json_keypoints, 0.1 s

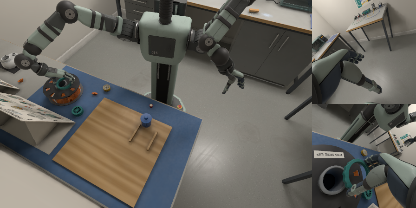R 387 -487 938, 0 0 -100, -48 88 1, 79, tips 13 -9 104, 18 82 105, 3 82 105, -10 78 102. L 330 378 1041, 25 16 -96, 54 -84 0, 81, tips 13 10 103, 18 -89 104, 3 -89 105, -11 -90 102. Base. Camera 900 116 1631, -57 -10 -82, -20 98 2
{"right": {"points": [387.5, -487.1, 1057.9, 410.5, -529.9, 937.6, 363.4, -443.3, 938.2], "thumb": [12.8, -8.9, 103.8], "index": [17.8, 82.1, 104.7], "middle": [3.4, 82.5, 104.8], "ring": [-10.1, 78.4, 101.9]}, "left": {"points": [300.5, 358.3, 1156.0, 357.3, 335.2, 1041.2, 303.1, 419.9, 1041.4], "thumb": [12.6, 10.3, 103.3], "index": [17.8, -89.0, 104.3], "middle": [3.3, -89.5, 105.3], "ring": [-10.6, -90.1, 102.1]}, "base": [0.0, 0.0, 0.000]}

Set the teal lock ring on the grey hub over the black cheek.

{"right": {"points": [377.6, -525.9, 1058.8, 405.2, -556.6, 938.6, 349.0, -494.6, 939.0], "thumb": [12.7, 5.6, 106.7], "index": [16.8, 72.1, 105.7], "middle": [3.4, 78.0, 105.3], "ring": [-10.1, 76.9, 101.9]}, "left": {"points": [300.2, 358.3, 1156.0, 357.1, 335.1, 1041.3, 302.9, 419.9, 1041.4]}, "base": [0.0, 0.1, 0.000]}
